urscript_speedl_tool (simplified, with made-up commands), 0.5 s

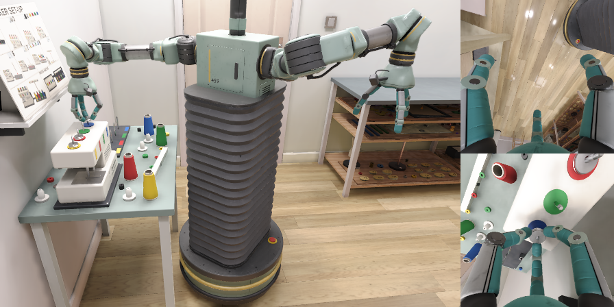R -517 452 1138, -1 100 0, -99 -1 -13, 24, tips 0 -19 146, 18 10 146, -17 9 146. L 456 321 877, 0 100 0, -85 0 53, 142, tips 0 82 147, 71 -41 147, -71 -41 147. Base. Camera 698, 2 46 89, 100 -3 0

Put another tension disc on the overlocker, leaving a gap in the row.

right: speedl(in_tool([0.000, 0.001, 0.024, 0.00, 0.00, 0.00]), a=5)
right: rq_move(239)
right: set_thumb([0.000, 0.000, 0.000])
right: set_index([0.000, 0.000, 0.000])
right: set_middle([0.000, 0.000, 0.000])
left: speedl(in_tool([0.000, 0.000, 0.000, 0.00, 0.00, 0.00]), a=5)
left: rq_move(0)
left: set_thumb([0.000, 0.000, 0.000])
left: set_index([0.000, 0.000, 0.000])
left: set_middle([0.000, 0.000, 0.000])
set_base([0.000, 0.000, 0.000])
